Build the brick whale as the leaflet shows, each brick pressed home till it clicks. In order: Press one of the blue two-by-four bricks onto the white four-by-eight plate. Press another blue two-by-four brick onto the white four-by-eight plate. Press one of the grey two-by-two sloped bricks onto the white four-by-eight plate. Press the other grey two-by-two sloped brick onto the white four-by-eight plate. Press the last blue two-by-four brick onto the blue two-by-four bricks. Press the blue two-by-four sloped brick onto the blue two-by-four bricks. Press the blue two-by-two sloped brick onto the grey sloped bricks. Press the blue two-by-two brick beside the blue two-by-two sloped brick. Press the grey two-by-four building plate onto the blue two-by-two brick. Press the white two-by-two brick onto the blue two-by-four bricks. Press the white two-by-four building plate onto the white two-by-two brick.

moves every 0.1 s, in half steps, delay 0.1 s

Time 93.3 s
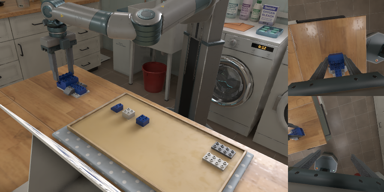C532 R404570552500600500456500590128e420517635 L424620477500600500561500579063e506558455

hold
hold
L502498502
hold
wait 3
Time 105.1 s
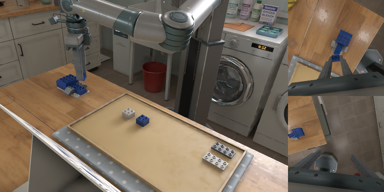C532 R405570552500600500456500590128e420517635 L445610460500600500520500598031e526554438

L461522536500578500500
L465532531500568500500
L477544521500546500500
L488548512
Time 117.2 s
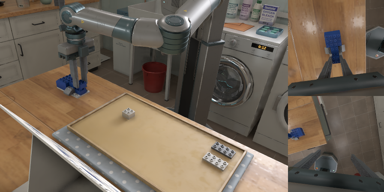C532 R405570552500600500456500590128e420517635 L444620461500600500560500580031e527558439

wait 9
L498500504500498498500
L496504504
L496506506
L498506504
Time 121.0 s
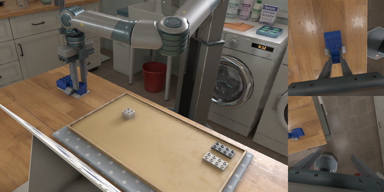C532 R405570552500600500456500590128e420517635 L444623461500600500559500581043e526559440

hold
hold
L502494502
L502476502
L508456498e498474494
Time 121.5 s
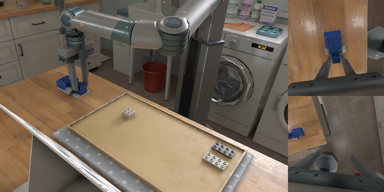C532 R405570552500600500456500590128e420517635 L444622461500600500559500581043e526559440

L531438481
L560434462498502500500
L590450444
L607468434500504500497
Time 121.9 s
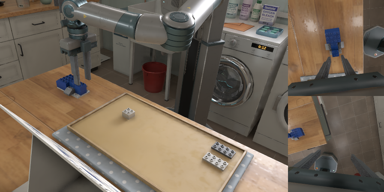C532 R404570552500600500456500590128e419517635 L451612456500600499560501580043e533554435

L615486427
L617492425
L617494425500502498500
L617496425500502498500
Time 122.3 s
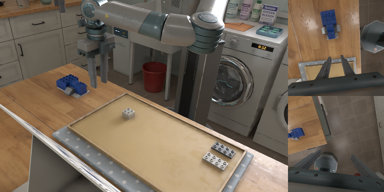C532 R405570552500600500456500590128e420517635 L469611444500600500561501579040e553552427

L617496425
L617496425500502500500
L619496425e617472485
L617496425500504498500
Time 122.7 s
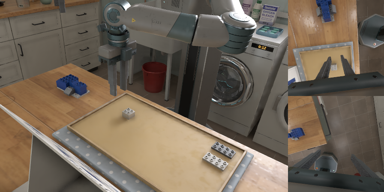C532 R405570552500600500456500590128e419517635 L488611432500600499562501579040e573549424

L617494425
L617496427
L617496427500502500500
L617496427500502500500
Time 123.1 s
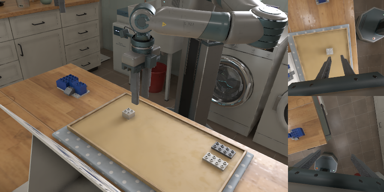C532 R405570552500600500456500590128e419517635 L507610420500600500563500578040e592544424

L617494425
L617494425500502500500
L615494425500502500500
L617496425500504500500
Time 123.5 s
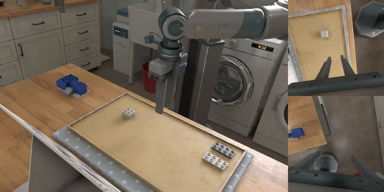C532 R405570552500600500456500590128e419517635 L526610407500600500564500577040e609538427

L617496425
L617496423
L617494425500502500500
L617496425
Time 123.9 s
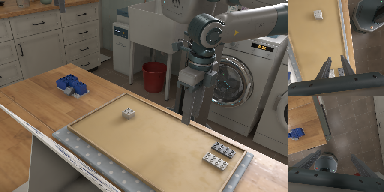C532 R405570552500600500456500590128e419517635 L545610395500600501565500576040e622532431

L615506427498502500500
L607518432498502500500
L580534451
L549540470
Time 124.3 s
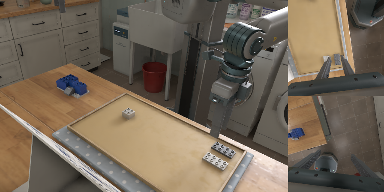C532 R405570552500600500456500590128e419517635 L562612384499600501566500575040e629528435

L522532489
hold
hold
L500498502
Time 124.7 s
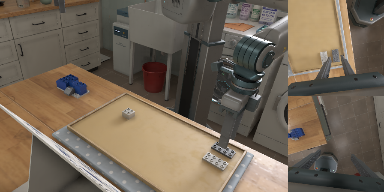C532 R405570552500600500456500590128e419517635 L565617382500600500566500575040e629528435

hold
hold
L500506502
L500516504
L500530504
